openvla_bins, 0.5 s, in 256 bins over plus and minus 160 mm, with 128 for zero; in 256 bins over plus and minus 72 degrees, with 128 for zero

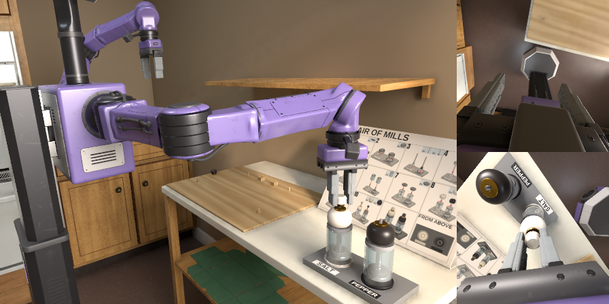R 251 104 763, 5 97 24, -100 7 -7, 25. L -279 -286 1266, 5 97 24, 60 17 -78, 94. Base. Camera 475, -5 -97 -24

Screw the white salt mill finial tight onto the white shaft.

127 129 129 133 226 153 32 128 128 128 128 128 128 255 128 128 128
